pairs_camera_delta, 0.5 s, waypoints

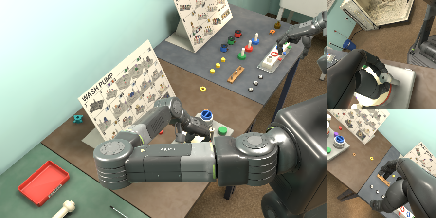R 474 -206 1284, -1 69 72, -90 -32 30, 62, tips 15 9 124, 24 85 126, 6 85 125, -10 40 66, -22 39 60. L 117 131 1226, -1 68 73, -98 12 -13, 17, tips 16 -28 124, 24 -61 126, 6 -60 125, -10 -40 60, -21 -40 55. Base. Camera 1927, 1 -69 -72

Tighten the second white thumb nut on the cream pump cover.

R: position x=+0 y=+0 z=+0 rotation rx=-0.1 ry=+0.0 rz=+0.0 thumb thumb_x=+0 thumb_y=+0 thumb_z=+0 index index_x=+0 index_y=+0 index_z=+0 middle middle_x=+0 middle_y=+0 middle_z=+0 ring ring_x=+0 ring_y=+0 ring_z=-1 little little_x=+0 little_y=+0 little_z=+0 | L: position x=+0 y=+0 z=+0 rotation rx=-0.9 ry=+43.1 rz=+45.5 grip=-15 thumb thumb_x=+1 thumb_y=-11 thumb_z=-3 index index_x=-1 index_y=+8 index_z=-2 middle middle_x=+0 middle_y=+5 middle_z=-2 ring ring_x=+0 ring_y=-1 ring_z=-4 little little_x=+0 little_y=-2 little_z=-4 | base forward=+0 left=+0 turn_left=+0.0
